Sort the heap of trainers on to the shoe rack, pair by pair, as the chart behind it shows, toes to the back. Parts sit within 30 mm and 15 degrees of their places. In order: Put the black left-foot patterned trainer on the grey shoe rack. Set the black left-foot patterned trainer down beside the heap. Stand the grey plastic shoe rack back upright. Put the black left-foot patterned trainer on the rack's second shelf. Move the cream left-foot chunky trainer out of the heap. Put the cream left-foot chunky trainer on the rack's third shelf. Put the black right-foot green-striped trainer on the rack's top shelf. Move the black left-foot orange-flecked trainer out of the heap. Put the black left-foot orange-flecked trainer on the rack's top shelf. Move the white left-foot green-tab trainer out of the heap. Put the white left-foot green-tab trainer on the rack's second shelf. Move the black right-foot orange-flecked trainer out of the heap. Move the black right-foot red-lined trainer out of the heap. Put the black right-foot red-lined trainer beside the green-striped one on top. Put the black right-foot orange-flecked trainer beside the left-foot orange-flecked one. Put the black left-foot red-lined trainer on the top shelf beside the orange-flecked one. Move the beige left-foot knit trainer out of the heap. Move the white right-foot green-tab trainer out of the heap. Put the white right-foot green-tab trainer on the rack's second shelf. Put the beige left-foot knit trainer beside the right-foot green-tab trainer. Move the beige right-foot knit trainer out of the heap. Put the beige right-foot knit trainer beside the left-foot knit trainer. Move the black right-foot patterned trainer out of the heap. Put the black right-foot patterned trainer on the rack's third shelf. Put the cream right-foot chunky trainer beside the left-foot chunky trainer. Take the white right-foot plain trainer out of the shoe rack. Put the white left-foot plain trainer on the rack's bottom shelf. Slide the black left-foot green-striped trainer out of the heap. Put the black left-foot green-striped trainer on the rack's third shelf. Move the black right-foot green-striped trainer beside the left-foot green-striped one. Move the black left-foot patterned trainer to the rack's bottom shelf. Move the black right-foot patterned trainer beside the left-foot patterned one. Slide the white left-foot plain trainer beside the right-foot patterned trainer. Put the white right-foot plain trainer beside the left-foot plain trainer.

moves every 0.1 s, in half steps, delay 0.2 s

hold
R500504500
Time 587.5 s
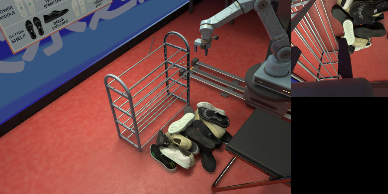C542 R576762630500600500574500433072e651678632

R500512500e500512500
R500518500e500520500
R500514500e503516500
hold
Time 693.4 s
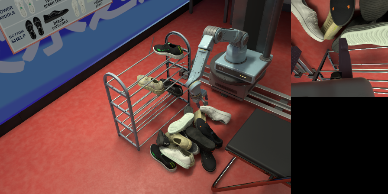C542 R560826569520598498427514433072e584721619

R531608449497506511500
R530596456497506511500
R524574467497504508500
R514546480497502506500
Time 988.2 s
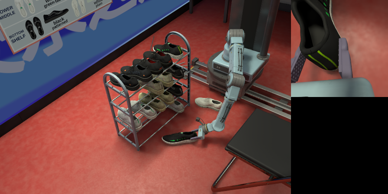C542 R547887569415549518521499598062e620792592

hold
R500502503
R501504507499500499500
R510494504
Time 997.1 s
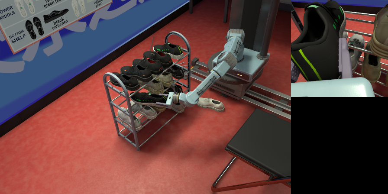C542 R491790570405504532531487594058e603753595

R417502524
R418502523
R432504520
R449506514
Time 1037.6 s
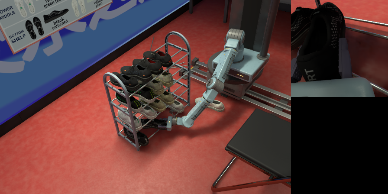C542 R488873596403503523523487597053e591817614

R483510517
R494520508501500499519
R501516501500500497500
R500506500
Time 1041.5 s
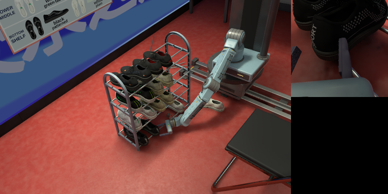C542 R483882584402508484483482597072e585822622

hold
hold
hold
hold
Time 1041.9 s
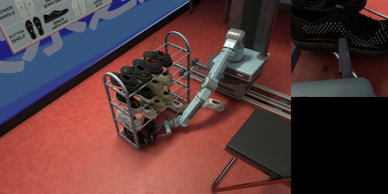C542 R482882583402508484483482597072e584823623

R516494504
R533488510
R545476511
R555468513
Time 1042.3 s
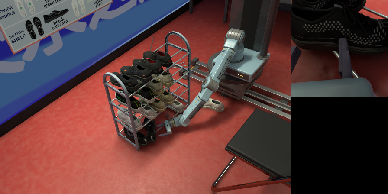C542 R486880584402508484482482597072e589819617

R565464517499504501500
R574474531499512501500
R581486549496524501500
R586498566493538501500
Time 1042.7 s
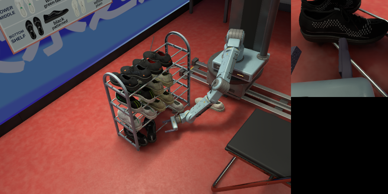C542 R499874589401508487486482597072e604810603

R595504578490548501500e540464472
R598504583489556503500
R598500583487560501500
R598500583489560500500
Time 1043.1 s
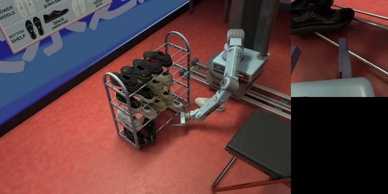C542 R516874602401507513512488599072e613805597

R596500585489558500500
R591506588490556501500
R575512580490552501500
R547522566493538501500
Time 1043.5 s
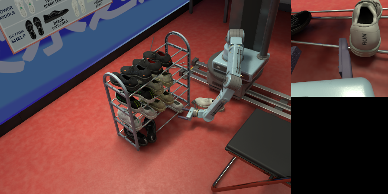C542 R539874622417509555555497583072e616795593

R523522545497524500500
R509514523499512499500
R501504504
hold
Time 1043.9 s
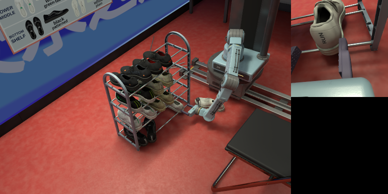C542 R546878632429511570570500571072e612796595

hold
R489506514501500501500
R476510527
R466510537501500501500
R463506537e465512516
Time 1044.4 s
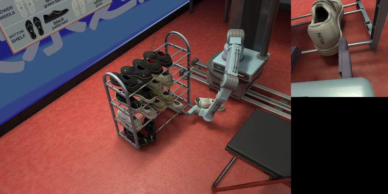C542 R545879633430511570571500571072e611797595

R468506533
R475504526
R479502521
R477502520
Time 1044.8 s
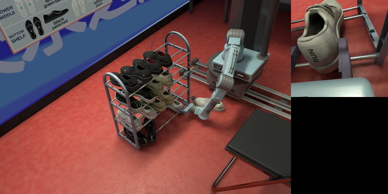C542 R538880641430510570571500571072e604800598

R479502521
R480502520500500500493
R484502507
R490502499500500500482
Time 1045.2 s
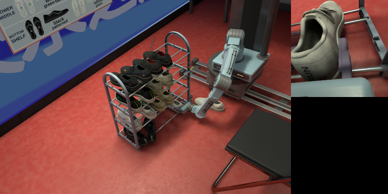C542 R533881645430510570571500571072e601801600

R493502496
R493502496
R497502497500500500490
R499500499500500500490
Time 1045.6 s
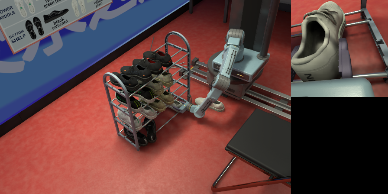C542 R530881646429510570571500571063e600802601

R500492500499500501490
R500478500499500501490
R510472490500500500490
R527478473
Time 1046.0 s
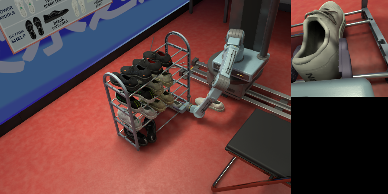C542 R530880645429510570570500571060e600800601

R542486457
R554492446
R558496442
R559498440
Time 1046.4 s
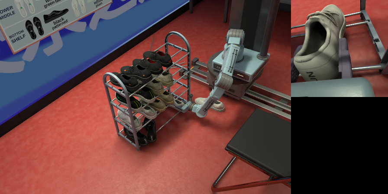C542 R537876639429511570570500571059e606795596

R561498442
R561496442
R561498439
R559498440
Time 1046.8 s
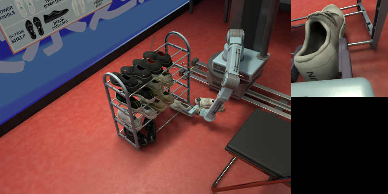C542 R550875626429511570570500571059e616793593

R559498440
R558498442
R554498449
R547498456
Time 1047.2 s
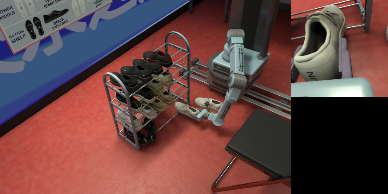C542 R561875615429511570570500571059e624793591

R531498469
R513498487
hold
R500500500
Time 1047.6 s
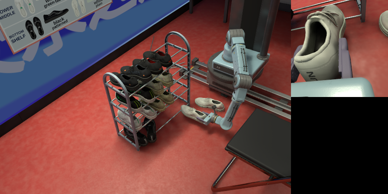C542 R571875605429511570570500571059e631794590

R500500500500500503500
hold
R500498500501500501500
hold
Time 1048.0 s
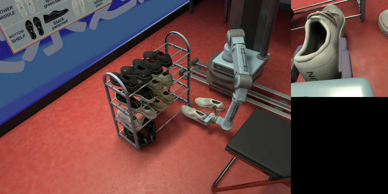C542 R572875605429510570571501571059e631794590

hold
R480502480501488501500e494506503
R460502458501476501500
R439502434500464503500
R422502414501454504500
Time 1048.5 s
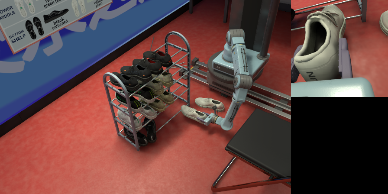C542 R569875602425510566566500575059e631796591

R414504403503448503500
R412504398503446503500
R411504397500446503500
R412504401501446501500
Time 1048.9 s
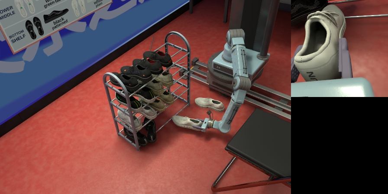C542 R554876586410508542542500591059e630800592

R418504415501452501500
R423504429500460503500
R425506453500470503500
R426506475501480501500
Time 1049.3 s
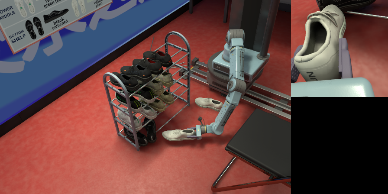C542 R534877564400507502502499600058e620810597

R432506486500484500500
R443504489499488501500
R466502494
R487500499500498500500
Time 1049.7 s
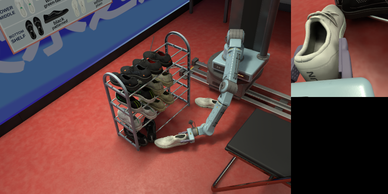C542 R519878558401506487487499599058e609816604

hold
R500498500499500501500
hold
hold
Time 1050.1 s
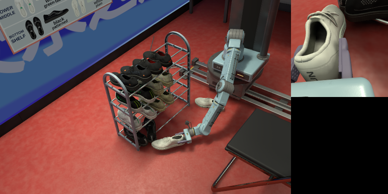C542 R516878557401507485485499599058e608816605

hold
hold
R503498514499506501500
R507498527499512501500
R510496530500514503500
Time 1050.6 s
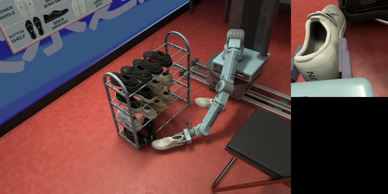C542 R517878559401506487487499599058e608816604

R510496533500514503500
R516496532500514503500
R524498532500512503500e517482486
R531496531499510501500e525476480
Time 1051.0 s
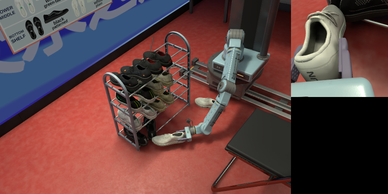C542 R519878565400505496496499600058e611814602

R534496528
R537496528500506503500
R537496528
R540496528500504500500
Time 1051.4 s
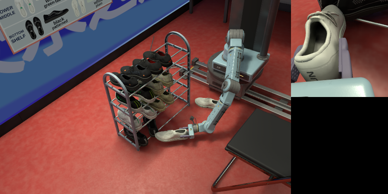C542 R527878572400505501501499600059e618809598

R542496531500506500500
R547494535499508501500
R550492541499508501500
R550490538499506501500
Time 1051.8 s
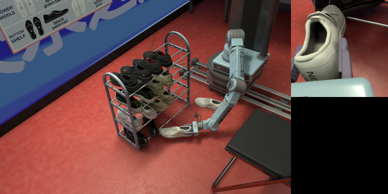C542 R536877579400505505505499600059e626805594

R541492532500506503500
R523496520
hold
R500500500500500500500
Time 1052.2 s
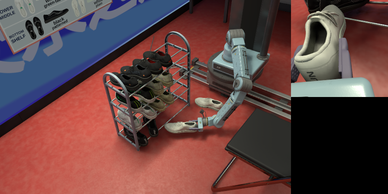C542 R544876585401504509509499600059e634802592

R500500500
hold
R497498500
R487498504500510500500
R477498509500520500500
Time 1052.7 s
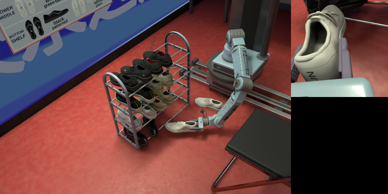C542 R544876585401505509509499600059e634802592

R470500513499524501500
R466500514500522500500
R463498514500516500500
R463498511
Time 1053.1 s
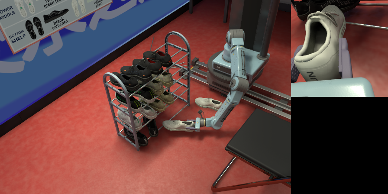C542 R538876588403505525525499597059e625802594

R465500513499502501500
R465500513499502501500
R463500511
R465500513501502501500
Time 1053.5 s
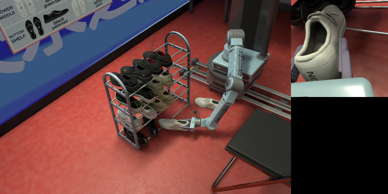C542 R531876590404506529529499596059e618804595

R466500511
R465498513500502500500
R466498511500504500500
R467498510499506501500
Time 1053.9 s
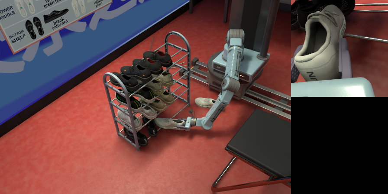C542 R524876593405505530530499595059e614805597

R470500510499508501500
R472500509500510500500
R473500507500512500500
R473500507500510500500
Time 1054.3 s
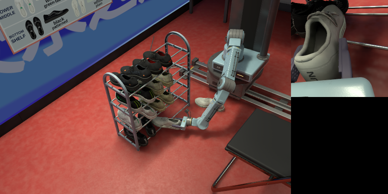C542 R517876595406506535535499594058e608806599

R482500504
R494498500500502503500
hold
hold
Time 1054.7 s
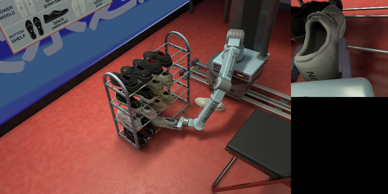C542 R513876596409506541541499591058e602809603

R503500520500504500500
R503500537500512500500
R487498544500516500500
R470498544499516501500
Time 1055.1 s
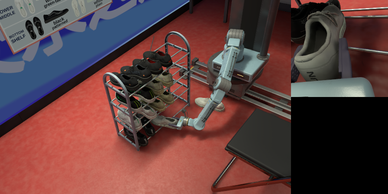C542 R513876600411506544544499590058e602808603

R460498543499514501500
R459500541500514500500
R462500533501512501500
R466500523
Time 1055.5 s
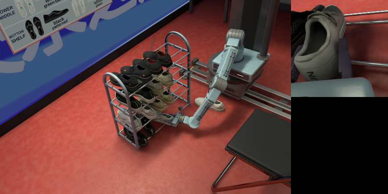C542 R506876609416507554554499584058e594810608

R470498504
R475498489500494500500
R477500483500490500500
R480500480500488500500
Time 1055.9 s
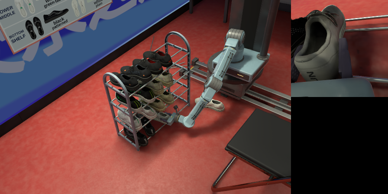C542 R499876611417506556556499583058e589813613

R487500487
R494500494500496500500
R499500499
hold
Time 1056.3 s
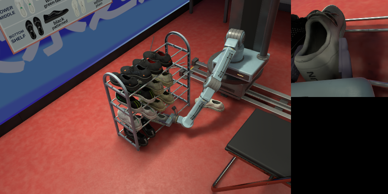C542 R496876609415506552552499586058e588815614

R499500501
R497502508500504503500
R496504518501508504500
R496510518503508503500
R499514507501504501514
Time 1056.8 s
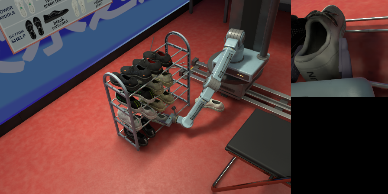C542 R496876610415505553553499585058e588815615

hold
R500502500
hold
hold
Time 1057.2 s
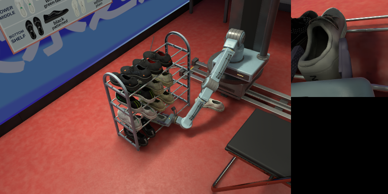C542 R495878612417504555555499583071e586821620

R503500503
R504500507
hold
R501500501
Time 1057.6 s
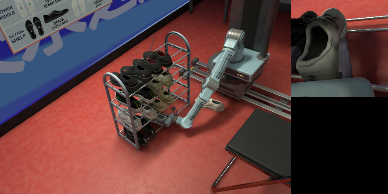C542 R496878613417504555555499583072e586820619

hold
hold
R520498486
R542498472
R562496460
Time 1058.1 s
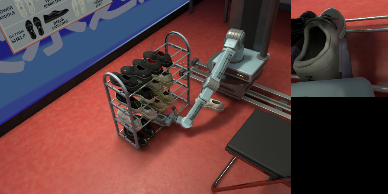C542 R496878613417504555555499583072e586819618

R571496460e542474457
R575492479e547460450
R575492504500502497500e554450446
R581492518501502496500e558446448
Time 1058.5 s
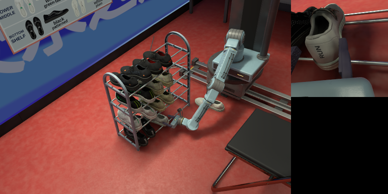C542 R508877605417504555555499583072e594815610

R595490527503500494500
R608488534503500494500
R615488538503500494500
R617490538504502493500
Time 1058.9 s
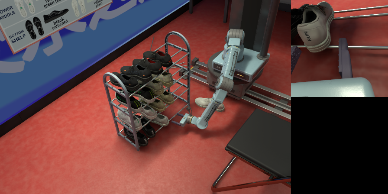C542 R529875609417506555555496583072e611800596

R617490538504502493500
R619490537504500493500
R619492539504500493500e564468484
R619494539504502493500
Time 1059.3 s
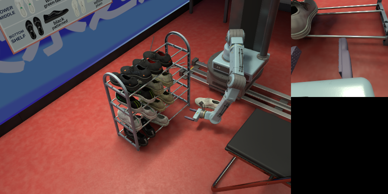C542 R555873617417509555554491583072e628791590

R620494541504502493500
R619496542504502493500
R617498544504502493500
R615498544506502494500
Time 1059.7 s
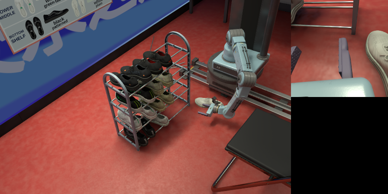C542 R581872625417512555553486583072e642786588

R613500545504500496500
R605500545501500496500
R586502541501502496500e537500506
R559502528503502497500
